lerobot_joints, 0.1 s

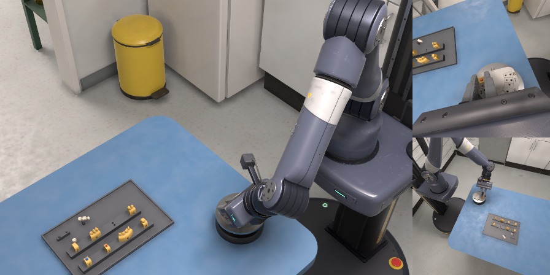R joints -19 37 96 -43 67 -50, 469 -6 76, 5 -65 -76, -100 -7 0, 15. Torso joints 513. Base. Camera 985 540 1061, -45 -54 -72, -77 64 0
{"j1.pos": -19.2, "j2.pos": 37.3, "j3.pos": 95.7, "j4.pos": -43.3, "j5.pos": 67.1, "j6.pos": -50.3, "grip.pos": 14, "t1.pos": 513.3, "forward.pos": 0.0, "left.pos": 0.0, "turn_left.pos": 0.0}

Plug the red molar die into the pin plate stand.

{"j1.pos": -19.2, "j2.pos": 37.4, "j3.pos": 95.7, "j4.pos": -43.4, "j5.pos": 67.0, "j6.pos": -50.3, "grip.pos": 23, "t1.pos": 513.2, "forward.pos": 0.2, "left.pos": 0.0, "turn_left.pos": 0.0}
